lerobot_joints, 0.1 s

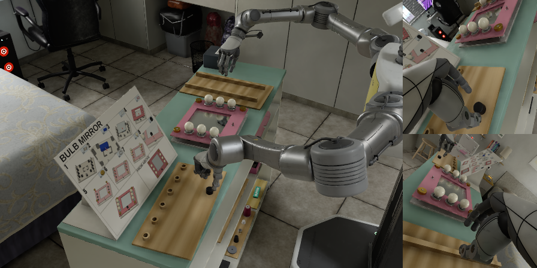R joints 71 68 -62 90 122 -55 -44, 696 -250 947, 6 16 -98, 30 94 17, 36, tips 14 25 134, 26 77 136, 6 76 135, -11 44 71. L joints 80 95 -98 126 83 -27 10, 555 369 876, 0 0 -100, -77 64 0, 27, tips 14 -21 134, 16 -81 135, 7 -47 80, -11 -43 71. Torso joints 631. Base. Camera 243 1255 1740, 29 -76 -59, -93 -36 -1
{"right_j1.pos": 71.2, "right_j2.pos": 67.8, "right_j3.pos": -61.8, "right_j4.pos": 90.4, "right_j5.pos": 122.0, "right_j6.pos": -55.3, "right_j7.pos": -44.1, "right_grip.pos": 35, "right_thumb_x.pos": 14.3, "right_thumb_y.pos": 24.6, "right_thumb_z.pos": 133.6, "right_index_x.pos": 25.6, "right_index_y.pos": 77.1, "right_index_z.pos": 135.9, "right_middle_x.pos": 6.5, "right_middle_y.pos": 76.5, "right_middle_z.pos": 134.9, "right_ring_x.pos": -10.9, "right_ring_y.pos": 43.8, "right_ring_z.pos": 71.0, "left_j1.pos": 79.6, "left_j2.pos": 95.3, "left_j3.pos": -98.2, "left_j4.pos": 125.5, "left_j5.pos": 82.9, "left_j6.pos": -27.0, "left_j7.pos": 10.0, "left_grip.pos": 26, "left_thumb_x.pos": 13.7, "left_thumb_y.pos": -20.9, "left_thumb_z.pos": 133.9, "left_index_x.pos": 16.1, "left_index_y.pos": -80.6, "left_index_z.pos": 135.3, "left_middle_x.pos": 7.0, "left_middle_y.pos": -46.8, "left_middle_z.pos": 79.7, "left_ring_x.pos": -10.6, "left_ring_y.pos": -43.4, "left_ring_z.pos": 70.9, "t1.pos": 630.6, "forward.pos": 0.0, "left.pos": 0.0, "turn_left.pos": 0.0}

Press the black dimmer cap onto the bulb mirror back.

{"right_j1.pos": 71.1, "right_j2.pos": 67.8, "right_j3.pos": -61.8, "right_j4.pos": 90.4, "right_j5.pos": 122.0, "right_j6.pos": -55.3, "right_j7.pos": -44.1, "right_grip.pos": 35, "right_thumb_x.pos": 14.4, "right_thumb_y.pos": 23.9, "right_thumb_z.pos": 133.9, "right_index_x.pos": 25.5, "right_index_y.pos": 77.1, "right_index_z.pos": 135.9, "right_middle_x.pos": 6.5, "right_middle_y.pos": 77.3, "right_middle_z.pos": 135.6, "right_ring_x.pos": -10.7, "right_ring_y.pos": 43.6, "right_ring_z.pos": 70.8, "left_j1.pos": 79.6, "left_j2.pos": 95.3, "left_j3.pos": -98.1, "left_j4.pos": 125.4, "left_j5.pos": 83.0, "left_j6.pos": -27.0, "left_j7.pos": 9.9, "left_grip.pos": 25, "left_thumb_x.pos": 13.8, "left_thumb_y.pos": -21.0, "left_thumb_z.pos": 133.9, "left_index_x.pos": 16.8, "left_index_y.pos": -80.3, "left_index_z.pos": 135.0, "left_middle_x.pos": 6.9, "left_middle_y.pos": -46.8, "left_middle_z.pos": 79.8, "left_ring_x.pos": -10.6, "left_ring_y.pos": -43.3, "left_ring_z.pos": 71.0, "t1.pos": 630.6, "forward.pos": -0.1, "left.pos": 0.0, "turn_left.pos": 0.0}
